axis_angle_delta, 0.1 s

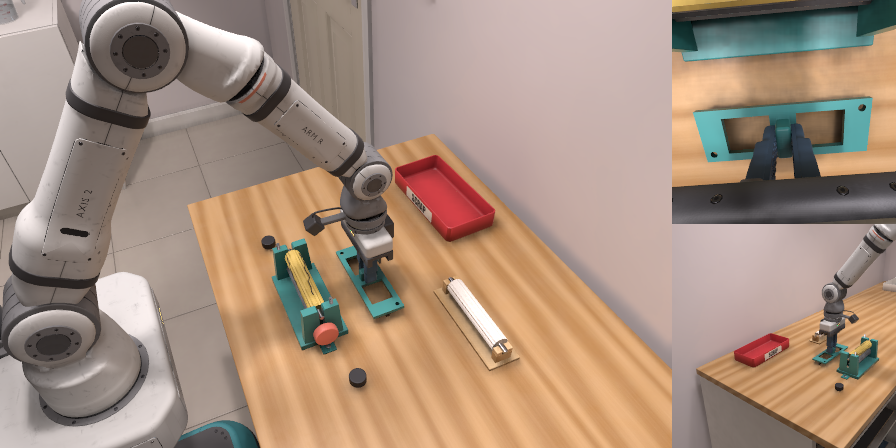R 534 -5 35, 1 0 -100, 4 100 0, 13. Base. Camera 258 -594 750, 26 69 -68, 91 -41 -7

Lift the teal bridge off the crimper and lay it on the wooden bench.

position: -0.1 0.0 0.0; gripper: 2.8
base: 0.0 0.0 0.0
